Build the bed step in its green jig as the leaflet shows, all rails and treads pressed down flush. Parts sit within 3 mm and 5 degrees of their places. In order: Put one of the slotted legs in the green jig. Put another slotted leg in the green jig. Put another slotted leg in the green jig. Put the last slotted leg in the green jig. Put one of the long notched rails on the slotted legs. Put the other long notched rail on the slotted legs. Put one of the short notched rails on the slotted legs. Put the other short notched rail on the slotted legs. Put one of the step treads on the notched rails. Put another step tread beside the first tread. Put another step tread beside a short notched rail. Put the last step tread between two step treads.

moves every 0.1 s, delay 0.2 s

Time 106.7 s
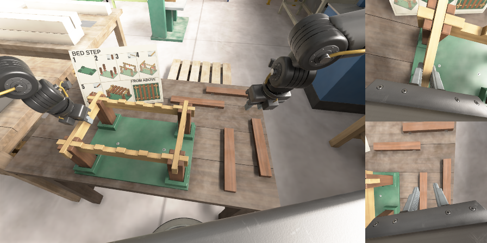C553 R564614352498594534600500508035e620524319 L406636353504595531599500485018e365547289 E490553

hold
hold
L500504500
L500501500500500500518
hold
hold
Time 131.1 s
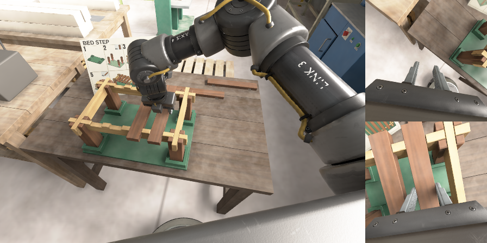C553 R482631362506595531598500482045e530535336 L350614316492594533597500525036e341544236 E490553

R500501500500500500519
R500500500
hold
hold
hold
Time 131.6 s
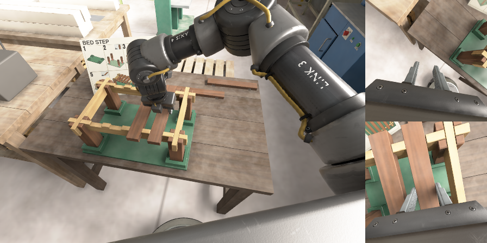C553 R482631362506595531598500482058e530535335 L350614316492594533597500525036e341544235 E490553

hold
hold
R501500500
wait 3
R500494500
R501488500
R505480500500499500500
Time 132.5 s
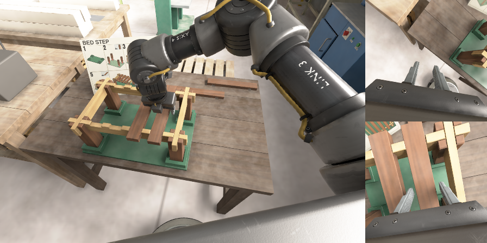C553 R482630362506595531598500482064e531534335 L350614316492594533597500525036e341544235 E490553

R511477500500498500500
R522477502500495500500
R534482502499493500500e538479505
R546491503499490500500
R554499504499488500500
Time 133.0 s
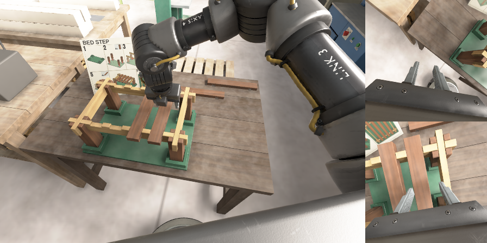C553 R490620362504595531599500488064e541526336 L350614316492594533597500525036e342544235 E490553

R559505504499487500500
R560505504499487500500
R559505504499488499500e563498498
R558505504499488499500e561500494
R558505503499487499500e564502490
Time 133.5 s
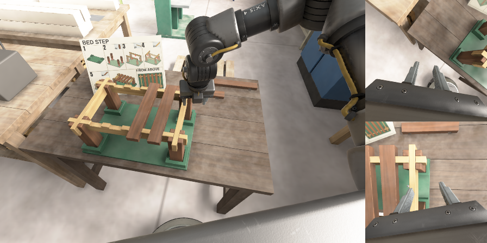C553 R521621364497595530599499511064e571523338 L350614316492594533597500525036e341544235 E490553

R558505503499487500500e567507486
R559505504499487500500e567517483
R560506504499488500500e567519478
R559506503499488499500
R559506503499487499500e558516470
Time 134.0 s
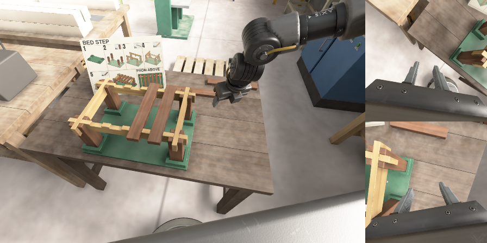C553 R547624366492596527595499531064e604529331 L350614316492594533597500525036e341544235 E490553

R557505503499487500500e553519468
R558505503499487500500e549518466
R559505504500487499500e541513467
R559505504500487499500e536515468
R559505503499487499500e531517470
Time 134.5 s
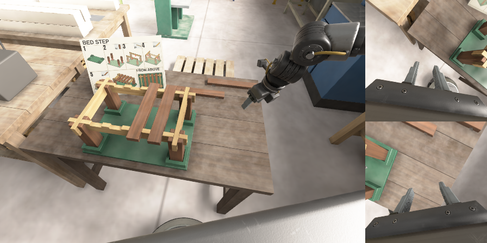C553 R576627367487596524586499551064e629536315 L350614316492594533597500525036e341544235 E490553

R559505503499487500500e526514472
R559506503499487499500e519507477
R559505504500488499500
R559505504500488499500
R559505503499487500500
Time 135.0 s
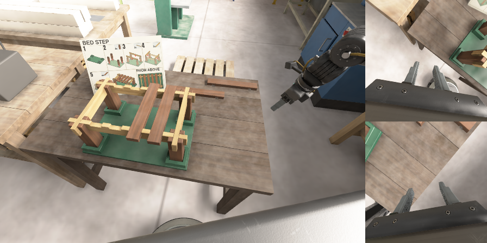C553 R605629369483597519573499569064e641542302 L350614316492594533597500525036e341544235 E490553

R559505503499487499500
R557506504499487499500e499509504
R552508503500489499500e496511507
R546513502500490499500
R534516502500492499500
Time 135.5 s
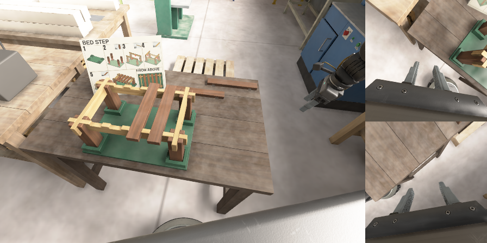C553 R634632370479597514557500582064e642546301 L350614316492594533597500525036e341544235 E490553

R523517502500495499500
R512515501500497499500
R505512500
R501507499500500500500
R500502500
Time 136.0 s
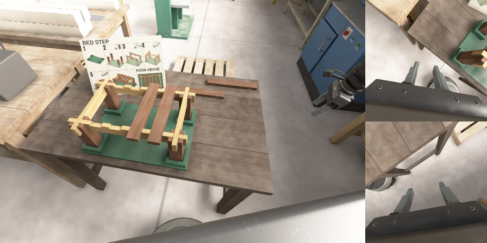C553 R644640370479597512549500587064e638550306 L350614316492594533597500525036e341544235 E490553

hold
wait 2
B504500504
B514500514
B528501529
R497501504 L498503503 B542502544
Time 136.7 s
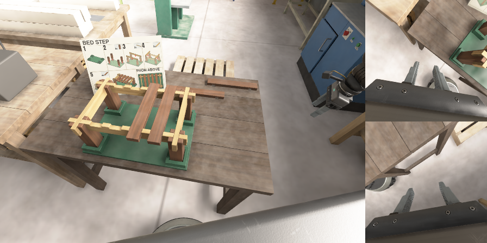C553 R644640371479597512550500587064e637550309 L350614316492594533597500525036e341544236 E490553

R495502506 L496504504 B553502554
R496501505 B560503559
B563503564
B560503563
B553503555
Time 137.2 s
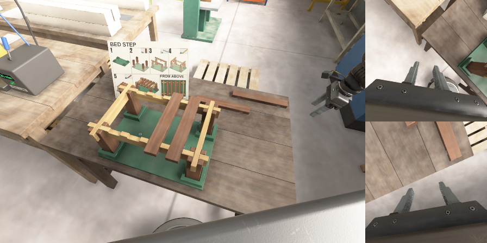C553 R644640371479597512550500587064e635550313 L350614315492594533597500525036e340544234 E490553

B542502544
B529501529
R503498495 L502498497 B514500513
R504499495 L503497498
hold
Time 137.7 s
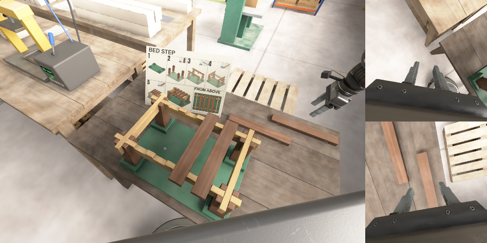C553 R644640370479597511550500587064e639550306 L350615315492594532597499525036e342544233 E490553

R501499498
hold
hold
hold
hold
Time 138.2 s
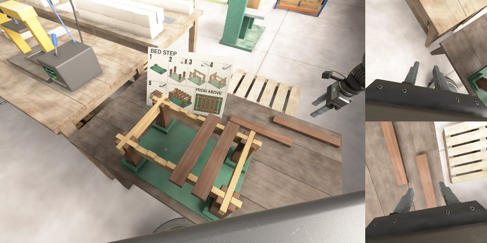C553 R644640370479597512550500587064e638550306 L350614316492594533597500525036e341544235 E490553

hold
hold
hold
R502505498
R507510494
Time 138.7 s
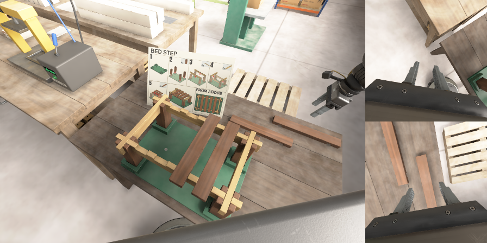C553 R644640371479597512550500587064e638550307 L350614316492594533597500525036e341544235 E490553

R513520489
R515529488
R513537489
R509541493
R504542497
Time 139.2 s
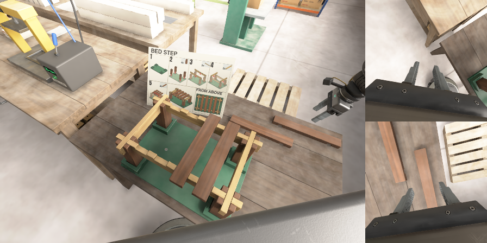C553 R649649367479597512550500587064e639556306 L350614316492594533597500525036e341544235 E490553

R502542499
R500538500
R500532499
R500521500
R500512500
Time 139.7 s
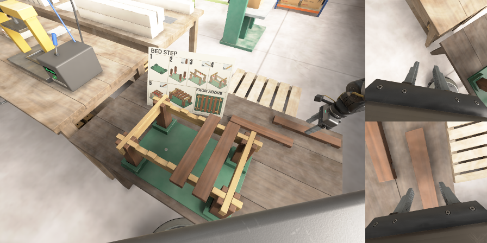C553 R651669365479597512550501587064e633570309 L350614316492594533597500525036e341544235 E490553

R500505500
hold
hold
R501500501500500500467
hold
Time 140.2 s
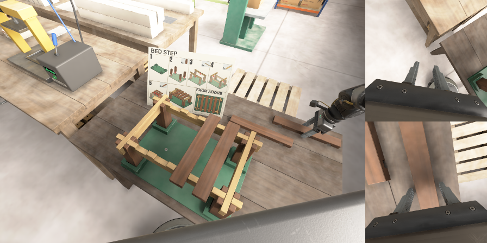C553 R651674365479597512550500587064e632572310 L350614316492594533597500525036e341544235 E490553

R500500500
hold
hold
hold
hold
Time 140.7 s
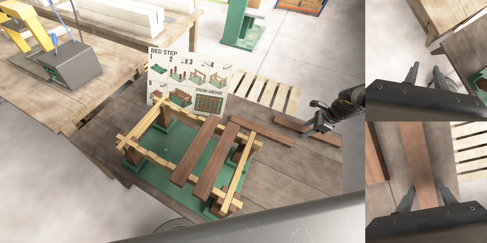C553 R651674365479597512550500587046e632573310 L350614316492594533597500525036e341544235 E490553

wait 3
R500494500
R499488500
R496477500500501500500
R491469498500503500500
R481463497500506500500
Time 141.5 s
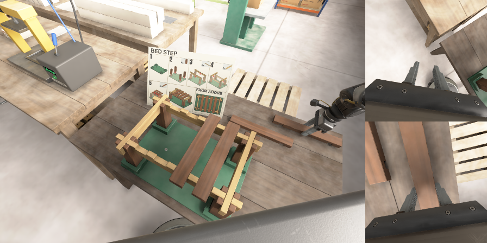C553 R650671365479597512550500587045e634568309 L350614316492594533597500525036e341544235 E490553

R471462495500508500500
R460464494500511500500
R453467493500513501500
R449470493500514501500
R448470494500514501500
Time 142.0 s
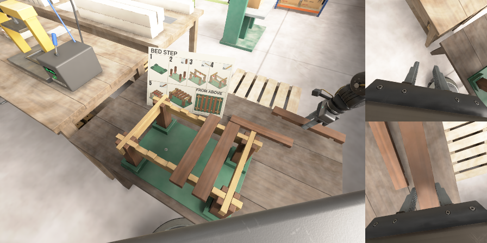C553 R637654364482597515561499579045e644556297 L350614316492594533597500525036e341544235 E490553

R449471494499514501500
R449472493499514501500
R449472493500514500500e497490506
R448471493500514500500e492488512
R448470493500514501500e489488517
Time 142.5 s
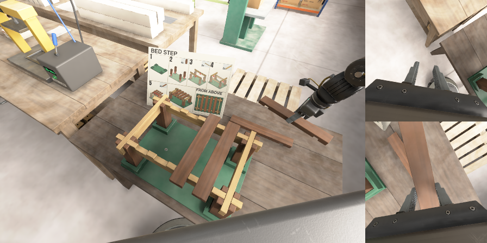C553 R612640360485597519579500562045e646551295 L350614316492594533597500525036e341544235 E490553

R448471493499514501500e484488523
R448471493499514500500e480486528
R449472493499514500500e476484531
R449472493500514500500e472477532
R448473493500515501500e464466534
